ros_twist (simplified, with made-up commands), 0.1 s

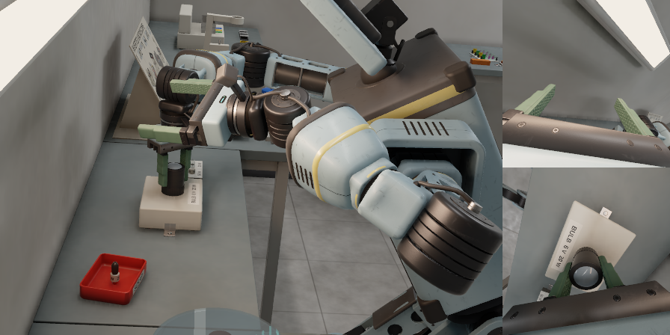R 528 -54 88, 0 0 -100, 69 72 0, 46. L 501 287 355, 94 -31 -13, -24 -90 36, 110. Camera 335 1323 698, 2 -92 -38, -99 -6 9

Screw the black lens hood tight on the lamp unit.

right_twist: {linear: {x: 0.000, y: 0.001, z: 0.000}, angular: {x: 0.00, y: 0.00, z: -2.10}}
right_gripper: {position: 0.028}
left_twist: {linear: {x: 0.000, y: 0.001, z: 0.000}, angular: {x: 0.00, y: 0.00, z: 0.00}}
left_gripper: {position: 0.110}
